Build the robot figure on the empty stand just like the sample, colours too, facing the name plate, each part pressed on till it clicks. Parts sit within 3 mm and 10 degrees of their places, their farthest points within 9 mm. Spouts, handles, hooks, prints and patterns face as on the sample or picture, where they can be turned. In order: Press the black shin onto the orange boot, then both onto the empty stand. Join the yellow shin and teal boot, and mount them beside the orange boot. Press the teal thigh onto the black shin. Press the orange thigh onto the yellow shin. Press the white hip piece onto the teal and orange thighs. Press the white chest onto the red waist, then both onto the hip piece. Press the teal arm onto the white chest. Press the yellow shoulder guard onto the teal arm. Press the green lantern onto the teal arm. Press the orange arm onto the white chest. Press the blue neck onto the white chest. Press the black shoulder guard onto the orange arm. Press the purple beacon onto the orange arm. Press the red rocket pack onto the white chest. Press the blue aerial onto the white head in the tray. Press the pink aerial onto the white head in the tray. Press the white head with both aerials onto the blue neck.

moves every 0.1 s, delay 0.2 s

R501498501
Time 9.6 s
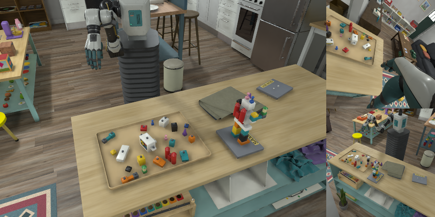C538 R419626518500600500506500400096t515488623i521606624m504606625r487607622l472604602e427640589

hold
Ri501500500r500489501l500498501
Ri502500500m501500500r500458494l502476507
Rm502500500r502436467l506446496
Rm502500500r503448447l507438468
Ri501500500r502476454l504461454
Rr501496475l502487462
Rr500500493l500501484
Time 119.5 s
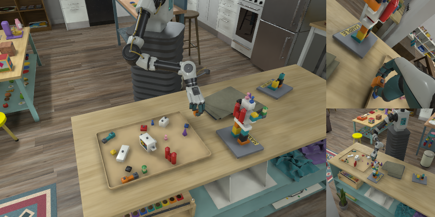C538 R543677476497600502537503407019t515529624i524564625m507564625r490542556l478542551e461622531

B511517534
B515524548
B518530559
B520534566
Rt503522493i498489496 B521535570
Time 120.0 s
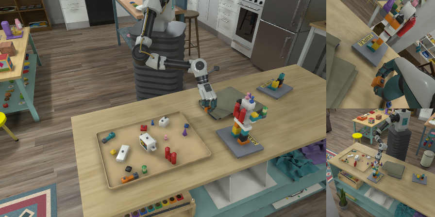C538 R569677489497600502548503412019t515529624i524564625m507564625r490542556l478542551e485623535

B522536572
B522536572
B520533566
B517529557
B514524548
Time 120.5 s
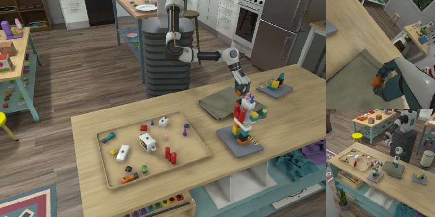C538 R624677533496600501571503429019t516529624i523564625m507564625r490542556l478542551e526622550

B511517535
B506509520
hold
hold
hold
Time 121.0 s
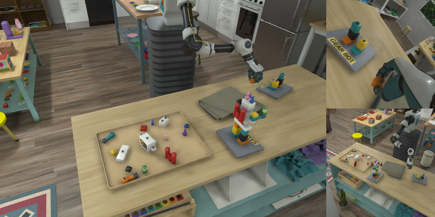C538 R641677554496600500578503438019t516529624i523564625m507564625r490542556l478542551e542622560

hold
hold
hold
hold
hold
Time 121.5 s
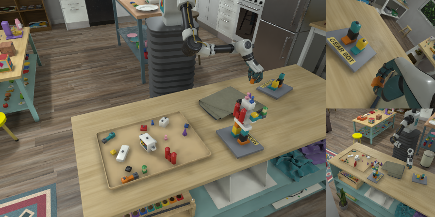C538 R640677553497600501578503438019t516529624i523564625m507564625r490542556l478542551e542622560

hold
hold
hold
R510496497499503499500
R521493491498505497500t501522493
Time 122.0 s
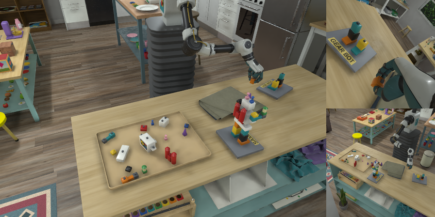C538 R640677553497600501578503438019t516529624i523564625m507564625r490542556l478542551e542622560

R532491488497508497500
R538490488497510497500
R545488494498511497500
R550485501499510498500
R551483512499509500500
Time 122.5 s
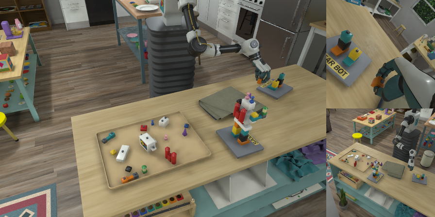C538 R654673548501600498570498429019t515529624i523564625m507564625r490542556l478542551e557629572

R548483521500506501500
R540488524500503502500
R530493522500502501500
R515503514500501501500
R504510506
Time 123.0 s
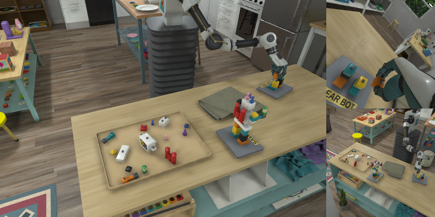C538 R679667555499600498562499421019t515529624i523564625m507564625r490542556l478542551e584627592

R499508500
R498503500500500499500
hold
hold
hold
